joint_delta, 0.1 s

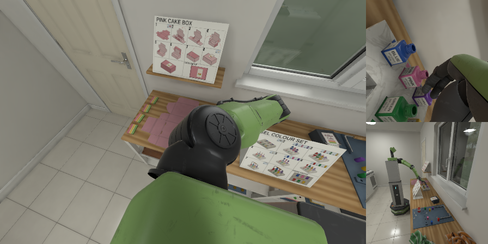R joints -64 46 56 -33 111, -238 -666 859, -55 -8 -83, 6 -100 6, 51, tips 14 14 124, 24 80 125, 6 80 125, -10 40 64. Torso joints 860. Base. Head -72 56. Camera 71 -68 1604, 17 -53 -83, -95 -31 0

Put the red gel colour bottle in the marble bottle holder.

R492522468497527501t500499500i500501500m500501500r500500501 B500500500
